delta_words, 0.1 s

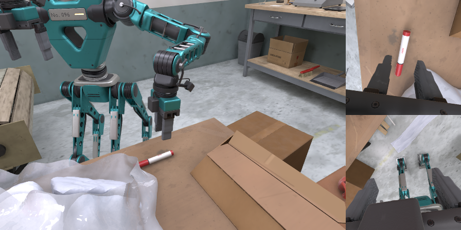R -411 168 629, 0 100 0, -99 0 15, 94. L -48 392 547, -12 99 -6, 46 0 -89, 40. Camera 498, -2 52 85, 100 4 0

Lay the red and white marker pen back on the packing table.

done
